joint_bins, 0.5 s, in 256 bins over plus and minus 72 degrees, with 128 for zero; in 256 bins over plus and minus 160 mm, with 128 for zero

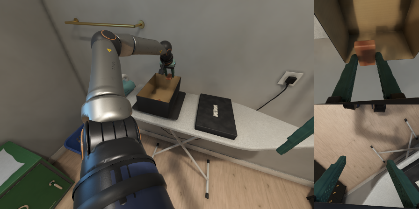R joints 123 5 -85 84 -57 100 -97, 345 36 1193, 0 0 -100, 0 100 0, 80. L joints -15 113 -6 74 -80 48 -144, 448 690 1053, 39 37 -84, -70 71 -2, 34. Torso joints 372. Camera 75 77 1402, 32 69 -64, 91 -42 0

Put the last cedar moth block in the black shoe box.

128 128 128 128 128 128 128 255 105 116 132 125 118 107 135 87 128
